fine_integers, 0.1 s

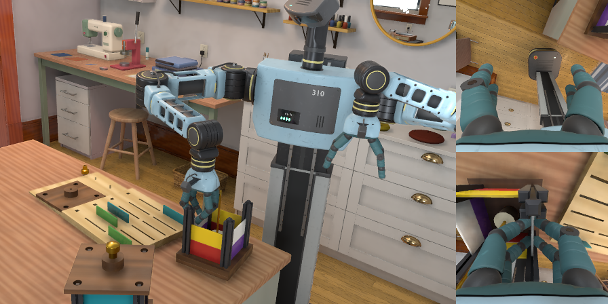R 476 -186 108, 0 0 -100, -16 -99 0, 0, tips 19 -6 131, 19 8 131, -19 7 131, -19 -6 131. L 370 169 277, 0 0 -100, 0 -100 0, 112, tips 19 66 131, 19 -66 131, -19 -66 131, -19 66 131. Base. Camera 1513 147 712, -90 -24 -36, -28 96 8
47598,-18625,10755,-31298,2477,30,0,1855,-566,13077,1857,796,13073,-1857,719,13110,-1857,-647,13070,37005,16910,27732,-31406,0,28,11170,1857,6611,13104,1857,-6614,13101,-1857,-6614,13101,-1857,6613,13101,0,0,0

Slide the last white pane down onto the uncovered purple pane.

47636,-18606,10660,-31285,2485,-2,0,1855,-369,12928,1857,398,12874,-1857,322,12912,-1857,-299,12871,37002,16918,27730,-31401,0,10,11170,1857,6612,13103,1857,-6614,13101,-1857,-6614,13101,-1857,6616,13100,-21,-14,0
